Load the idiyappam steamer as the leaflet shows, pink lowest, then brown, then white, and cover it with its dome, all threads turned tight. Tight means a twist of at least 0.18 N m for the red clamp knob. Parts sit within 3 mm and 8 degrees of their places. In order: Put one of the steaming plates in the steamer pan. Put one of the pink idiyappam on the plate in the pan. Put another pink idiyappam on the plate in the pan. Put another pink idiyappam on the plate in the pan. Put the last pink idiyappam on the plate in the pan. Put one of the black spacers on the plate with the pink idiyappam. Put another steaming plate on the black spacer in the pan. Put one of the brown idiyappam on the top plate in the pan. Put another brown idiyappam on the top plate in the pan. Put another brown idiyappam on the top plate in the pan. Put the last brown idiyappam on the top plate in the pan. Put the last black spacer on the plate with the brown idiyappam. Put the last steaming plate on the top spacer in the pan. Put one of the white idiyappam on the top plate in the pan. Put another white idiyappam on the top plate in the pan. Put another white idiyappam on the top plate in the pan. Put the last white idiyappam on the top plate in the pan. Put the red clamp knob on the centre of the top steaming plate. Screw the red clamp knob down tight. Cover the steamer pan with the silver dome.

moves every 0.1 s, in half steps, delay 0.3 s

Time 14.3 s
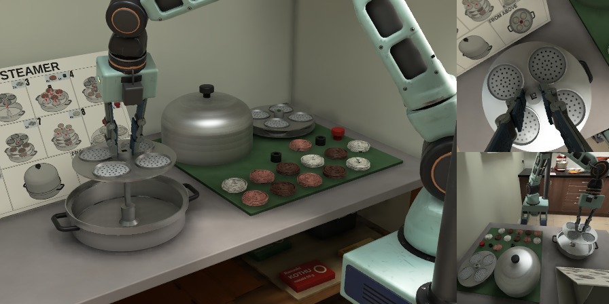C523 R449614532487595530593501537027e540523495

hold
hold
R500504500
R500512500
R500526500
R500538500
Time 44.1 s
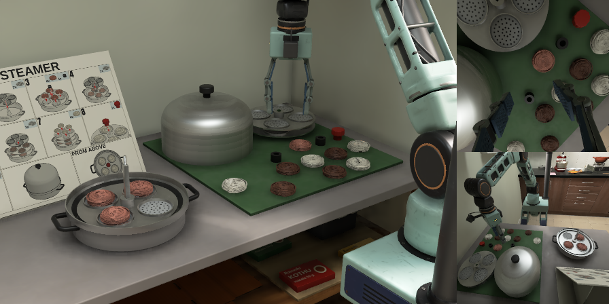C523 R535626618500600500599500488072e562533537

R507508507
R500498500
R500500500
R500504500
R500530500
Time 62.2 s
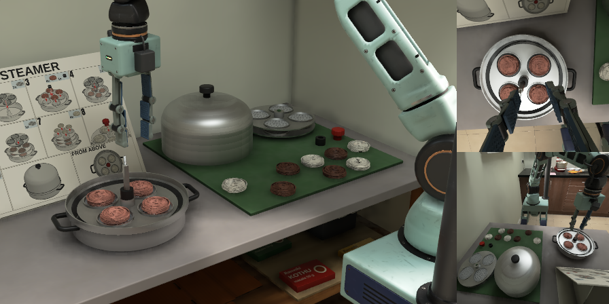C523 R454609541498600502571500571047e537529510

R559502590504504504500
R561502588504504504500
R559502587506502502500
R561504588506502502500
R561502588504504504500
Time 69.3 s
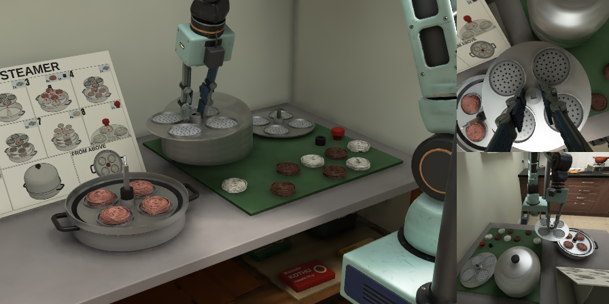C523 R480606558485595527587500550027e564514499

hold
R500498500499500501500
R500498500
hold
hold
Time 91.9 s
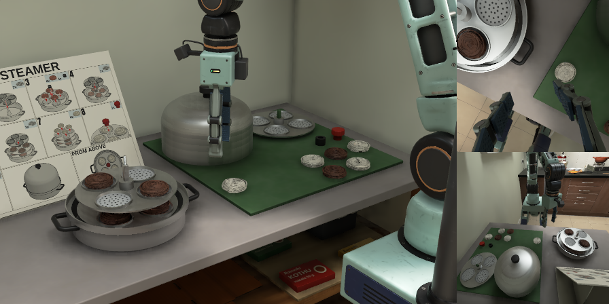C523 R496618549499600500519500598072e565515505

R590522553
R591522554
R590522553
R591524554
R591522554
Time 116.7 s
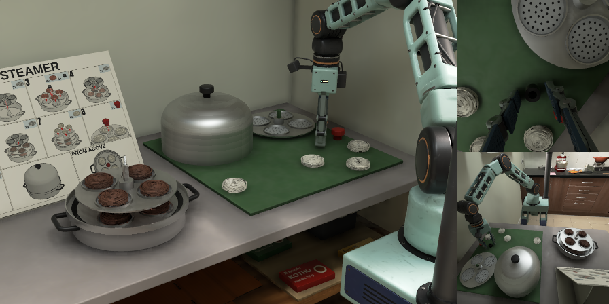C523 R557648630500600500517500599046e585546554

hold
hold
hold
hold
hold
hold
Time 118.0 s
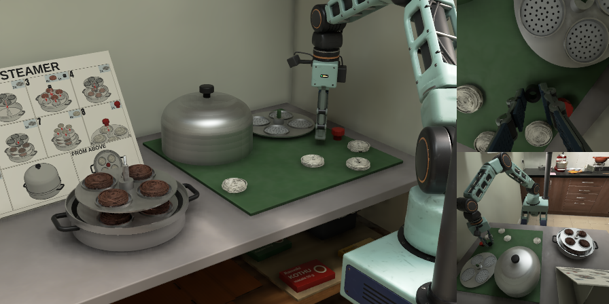C523 R556642630500600500517500599025e585543552

R424478429497510500500
R419478425497510500500
R422478428499510499500
R422478428499512501500
R422478428499512501500
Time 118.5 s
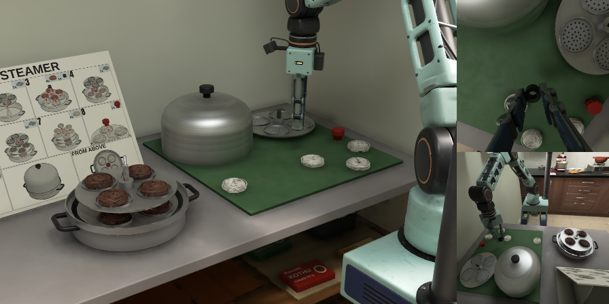C523 R538632613500600501525499597025e579532541

R422478428499510501500
R419478428499510499500
R421478427499510499500
R421478427499510501500
R421478430499512501500
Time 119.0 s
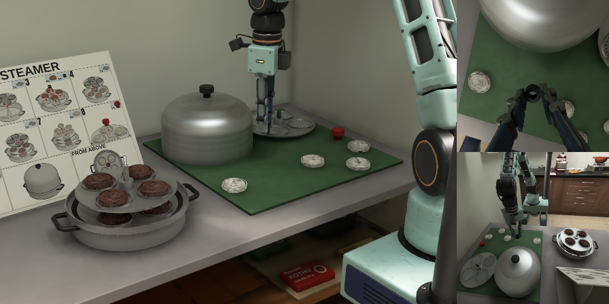C523 R516626594500600501535499594025e571526531

R421476430499512501500
R421478427500510500500
R422478428500510500500
R421478430499510501500e467508489
R421478430499510501500e464512492
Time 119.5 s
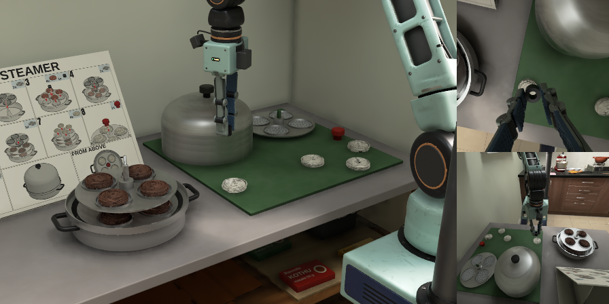C523 R494619574500600500545500589025e561524524

R422478428499510501500
R421480427500510500500
R421480427500510500500
R421482427499510501500
R424484429499512501500
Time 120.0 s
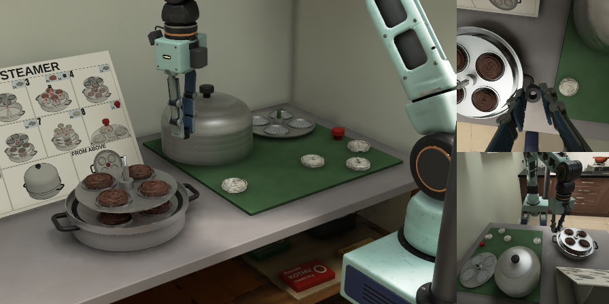C523 R473613555500600500553500585025e551526520

R433490440500512500500
R448494454500510500500
R472496475
R490498491
hold
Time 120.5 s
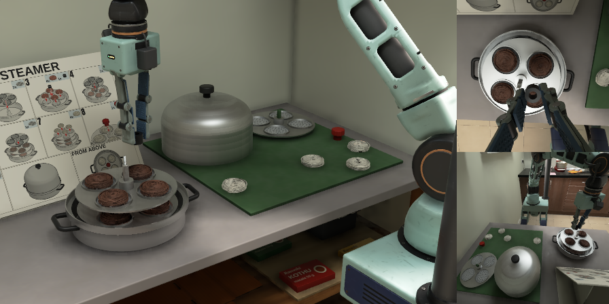C523 R452609536501600500562499578025e536532515

hold
R500514500
R501526499
R501528501
R501524501
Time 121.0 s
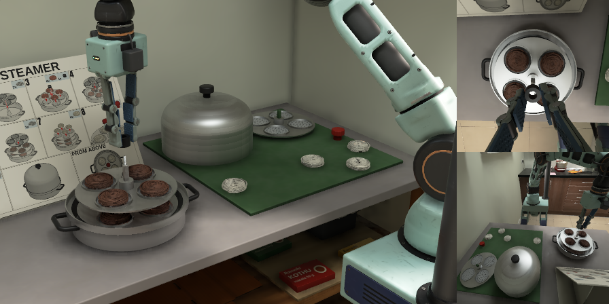C523 R448608533500600500564500577025e533534514

R500522500
R500520500
R500514500
R500512500
hold
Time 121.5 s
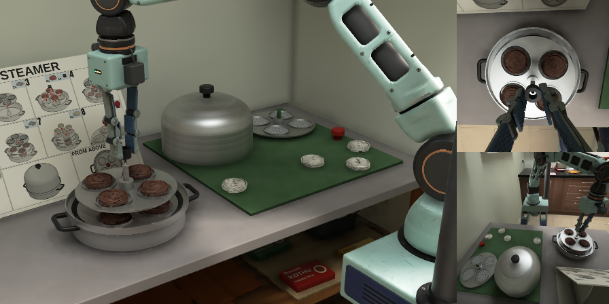C523 R448615533500600500564500577025e533535514

hold
hold
R500504500
R501510499
R501520499
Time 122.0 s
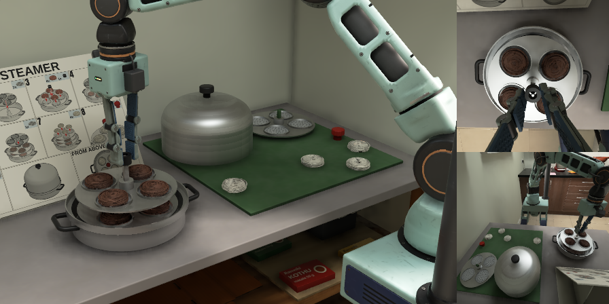C523 R448617533500600500564500577025e533535515

R500526500
R500530500
R500528500
R501520501
R500512500
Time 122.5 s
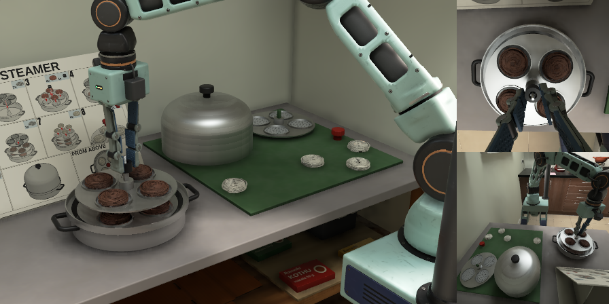C523 R448622533500600500564500577025e533535515

R500506500
hold
hold
R500500500500500500519
hold
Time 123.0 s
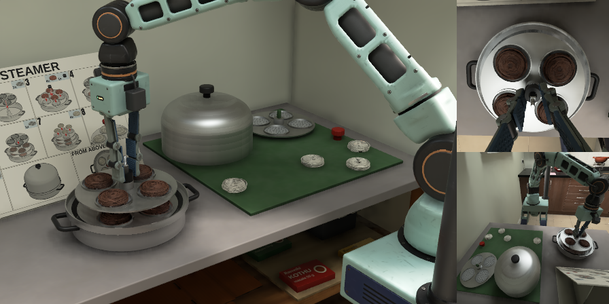C523 R448626533500600500564500577025e532536516

hold
hold
hold
hold
R500474500
R503444503
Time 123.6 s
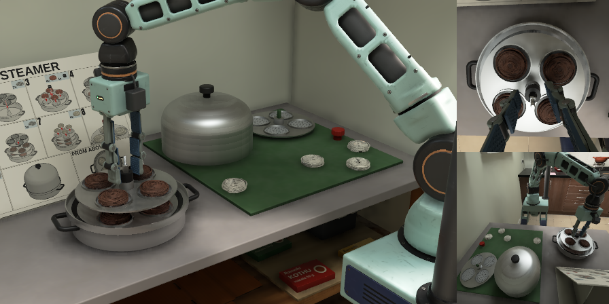C523 R448626533500600500564500577044e532536516

R509422514
R520422531501502501500
R539450559503504503500
R554482580504506504500e550476523
R561500591504506504500
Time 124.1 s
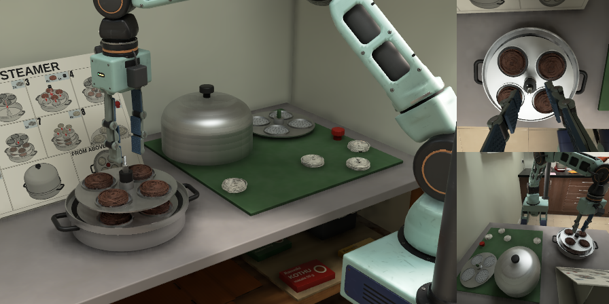C523 R449616534500600500564500577044e534534514

R562502590504504504500
R562502587504504504500
R561502588504506504500
R559504590504506504500
R561502591504504504500
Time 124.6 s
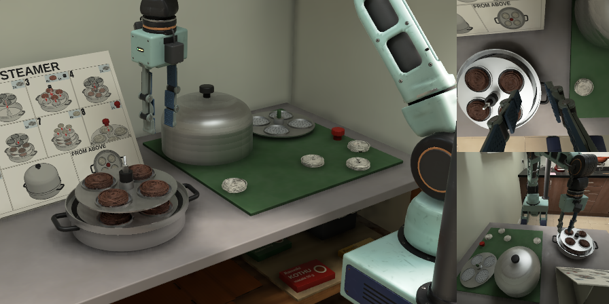C523 R465610557496600505567499574044e546528519

R562502590504504504500
R562502590504506504500
R561502588506506502500
R562504593506506502500
R559504590504506504500
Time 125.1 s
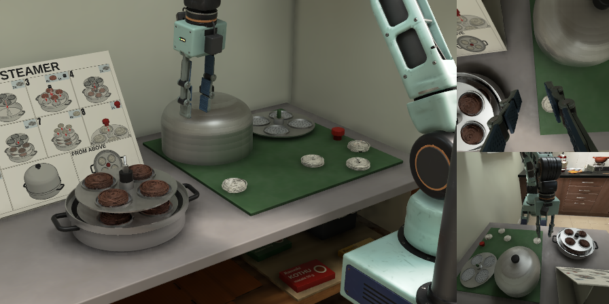C523 R482610581492599508571500571044e556526523

R562502590504506504500
R562502590506504505500
R561504588506504505500
R561506591507506504500
R561510588506506502500
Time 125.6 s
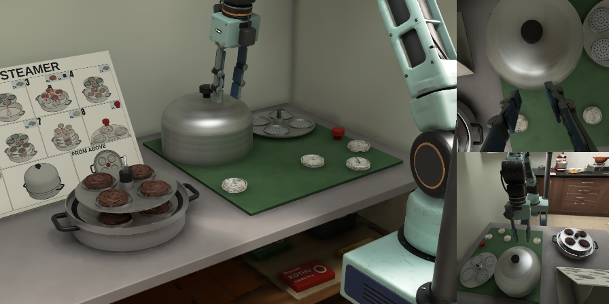C523 R499611605489599513574499567044e563528530

R561516588504506504500e525530544
R561524588506506505500e528534546
R559530587506506505500
R556534584506504505500
R556542584507504504500
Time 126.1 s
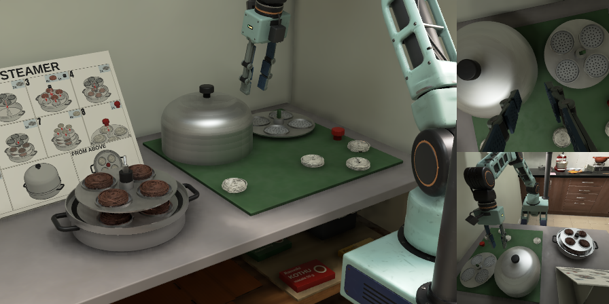C523 R516614630486597518578500563044e569534541

R554544580507506504500
R545542567504506504500
R534534549504506504500
R519520527
hold
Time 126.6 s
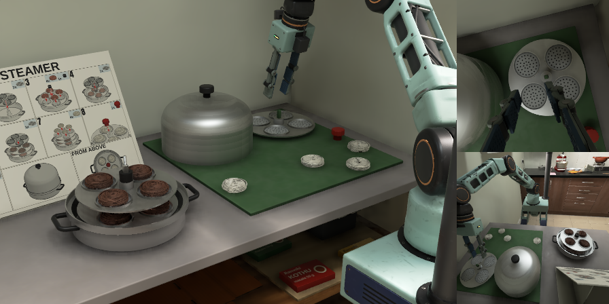C523 R531625652483596523580500559044e574547554

R500500500503500500500
R499500499
hold
hold
hold
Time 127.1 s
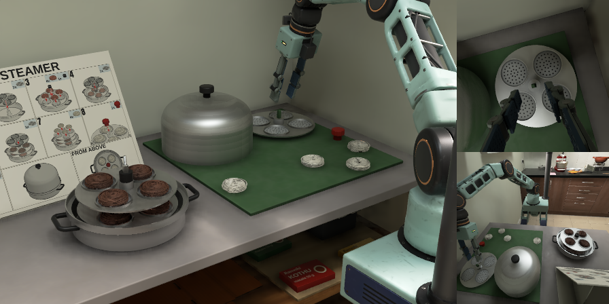C523 R535628657482595525582500558044e576552557

R493524507
R488550516
R488562516
R494554510
R498540506
R499530501
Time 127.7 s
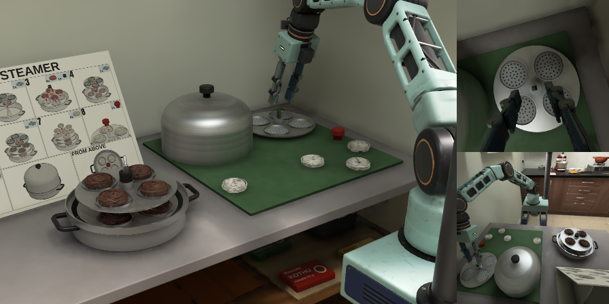C523 R533633659482595525582500558044e575555559

R500518500
R500514500
hold
hold
R500500500500500500475
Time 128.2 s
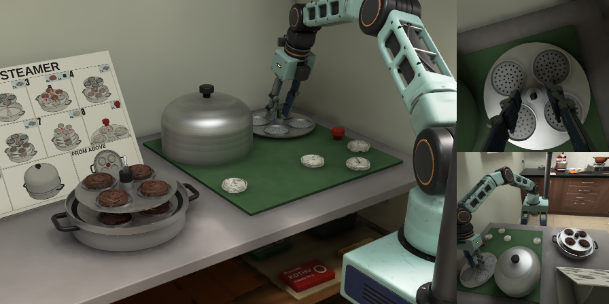C523 R532643660482595525582500558044e574560562

R500500500
hold
hold
hold
hold
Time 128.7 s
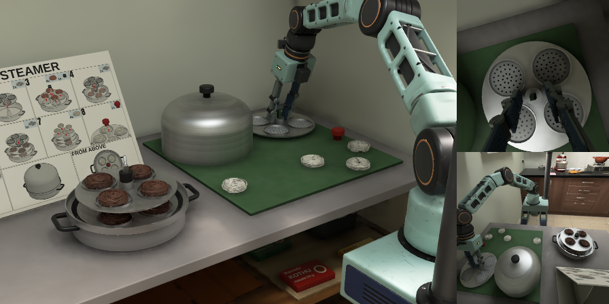C523 R532645660482595525582500558035e574560562

R500500500500500500491
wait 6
R500474500
R500446500
R499414499
R498400496
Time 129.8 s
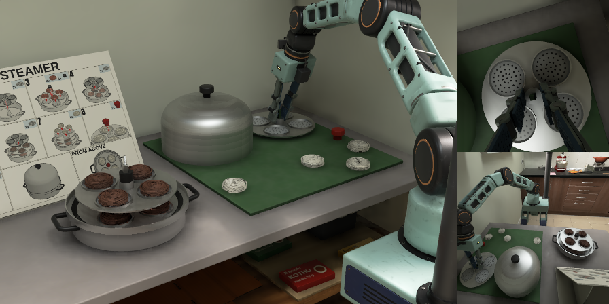C523 R533645660482595525582500558027e574560562

R493396483
R484402470500502500500
R476414452
R469426438500502500500
R461444423
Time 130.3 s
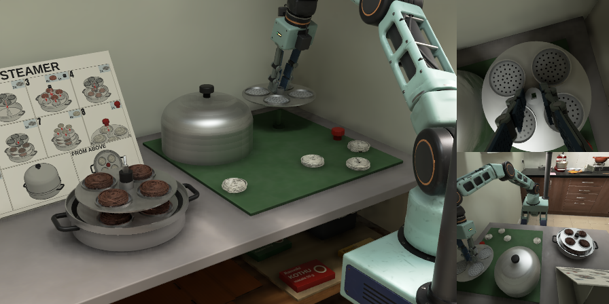C523 R531620658482595525582500558027e573554558

R457464413497502500500
R452476409
R452480409499502499500e499450441
R452486407
R453492405499502501500
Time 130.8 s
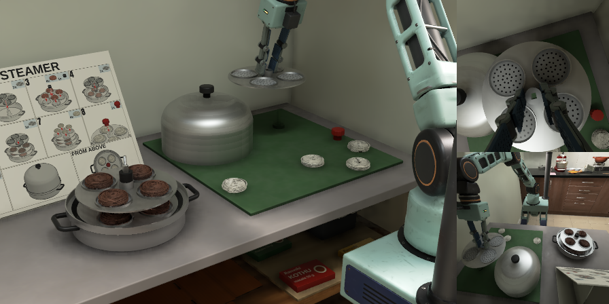C523 R521605638483595526583500556027e572535543

R450496405499502501500
R452498407499502499500
R453500408499502499500
R453500408
R452502407497502500500
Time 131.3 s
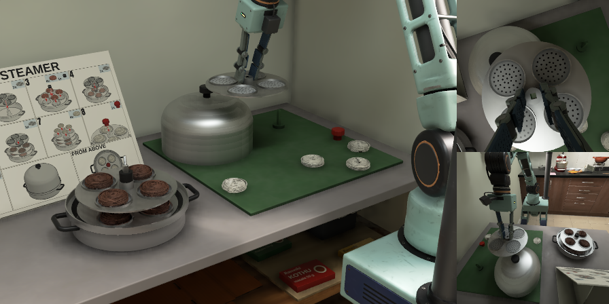C523 R508603613483595527584500554027e571523526

R450504405
R450504405500502500500
R453504405500502500500
R453506405
R453508408497502500500
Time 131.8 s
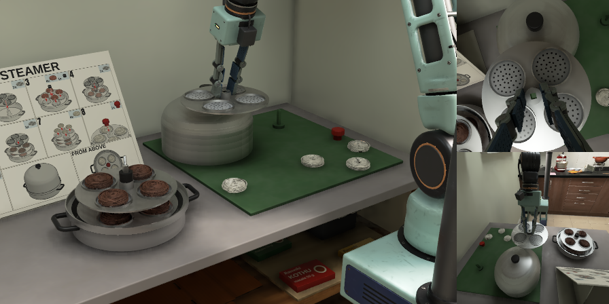C523 R495604588484595527585500552027e569517513

R452508409
R454508411500502500500
R461506423500502500500
R469506438497502500500
R484502467
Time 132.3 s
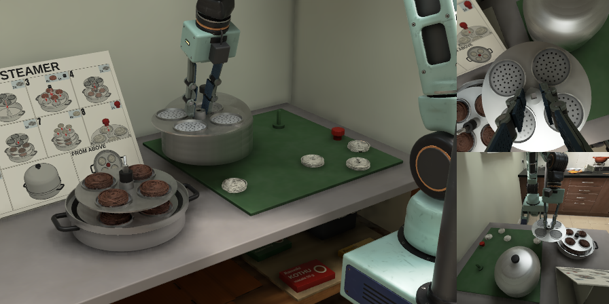C523 R483605565484595527586500551027e566515503

hold
hold
hold
R482500487501500501500
R463500472
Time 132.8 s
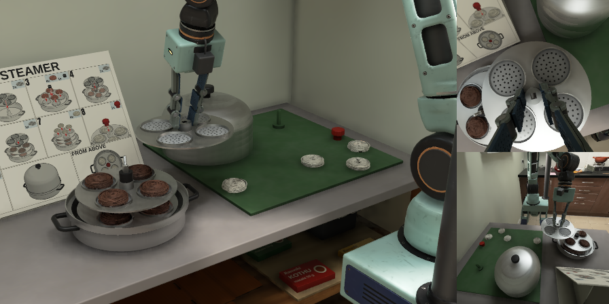C523 R476607552485595526587500549027e564514501

R439500457
R425500446
R417502440
R421502441501500501500e443526511
R435506453
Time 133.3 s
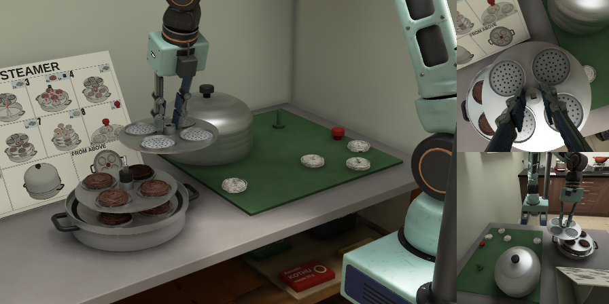C523 R466607545485595527587500549027e560516502

R453510466
R475518480
R491522492
R500526500
R500524500
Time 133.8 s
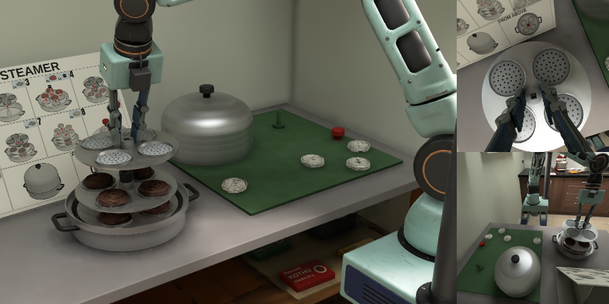C523 R449609533485595528587500549027e545523504

R500520500
R500514500
R500506500
hold
hold
